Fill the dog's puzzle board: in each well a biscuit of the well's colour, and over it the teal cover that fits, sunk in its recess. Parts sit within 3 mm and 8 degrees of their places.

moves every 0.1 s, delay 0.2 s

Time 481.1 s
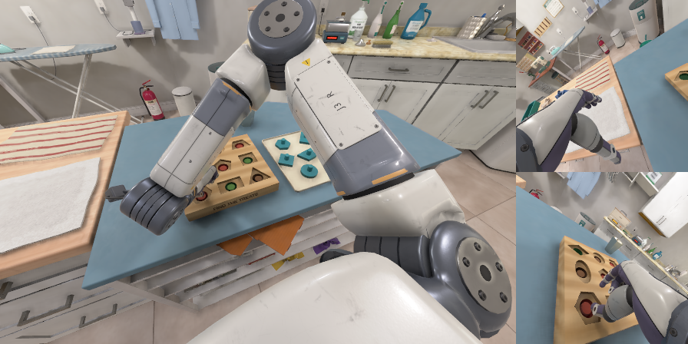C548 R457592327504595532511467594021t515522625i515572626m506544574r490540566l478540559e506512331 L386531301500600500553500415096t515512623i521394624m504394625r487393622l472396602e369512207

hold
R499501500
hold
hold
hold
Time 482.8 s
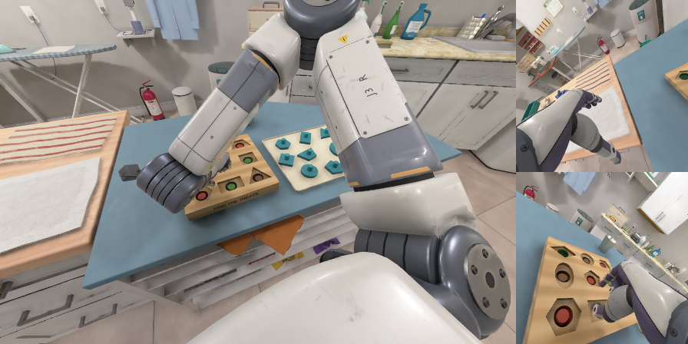C548 R467585332504596529514471595022t515521625i515573626m506544574r490540566l478540559e518505332 L386531301500600500553500415096t515512623i521394624m504394625r487393622l472396602e369512208

R550500537495504501500e578516509
R550500537495504501500e578518502
R550499536495504502500e577519494
R550499536496504502500e577535492
R551500536496504501500e574546489
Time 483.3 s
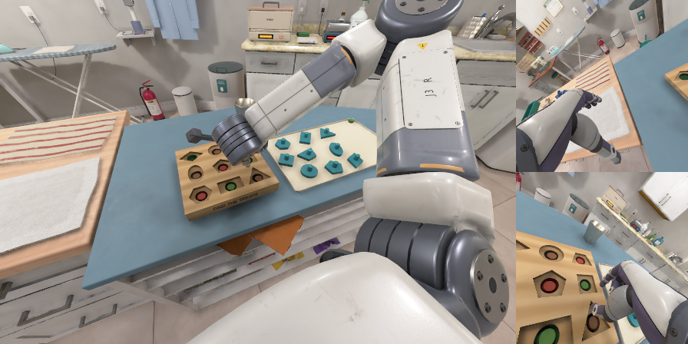C548 R492585350502598520521480596022t515521625i515573626m506544574r490540566l478540559e555509336 L386531301500600500553500415096t515512623i521394624m504394625r487393622l472396602e369512207

R551500537495505501500e569550484
R551500538495505501500e559546479
R551501536496504501500e549544476
R551500536496504501500
R551500536496504502500
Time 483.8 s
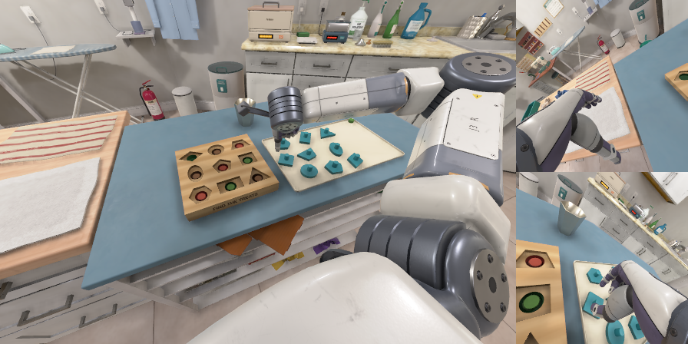C548 R517585367501599511528489595022t515521625i515573626m506544574r490540566l478540559e590529329 L386531301500600500553500415096t515512623i521394624m504394625r487393622l472396602e368512207

R550499537496504502500
R550500536496504501500
R550500536495504501500
R550500537495504501500
R550500537495504501500
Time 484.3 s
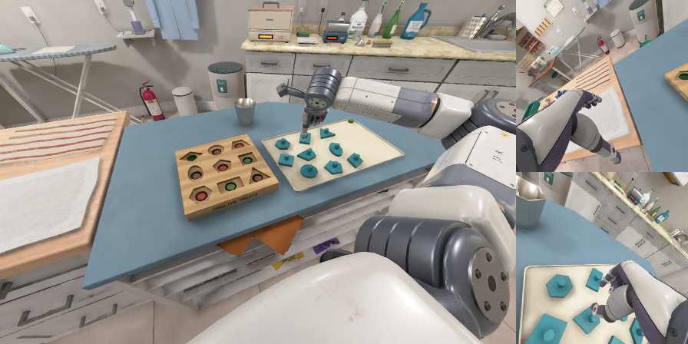C548 R542585385499600504534497594022t515521625i515573626m506544574r490540566l478540559e605543317 L386531301500600500553500415096t515512623i521394624m504394625r487393622l472396602e368512207

R550499537496504501500
R550500536496504502500
R550500536496505502500
R550500536496504501500
R550500537496504501500e488487512
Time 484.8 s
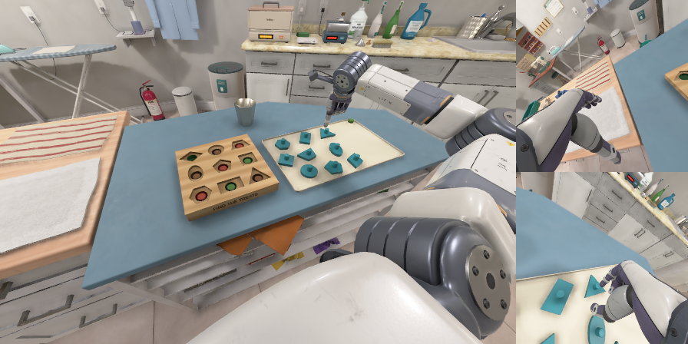C548 R567585402495600495540507591022t515521625i515573626m506544574r490540566l478540559e608546314 L386531301500600500553500415096t515512623i521394624m504394625r487393622l472396602e369512207

R549501536496504501500e485483515
R549502536496504501500
R548505535496504501500
R540509530496504501500
R532513525497503500500
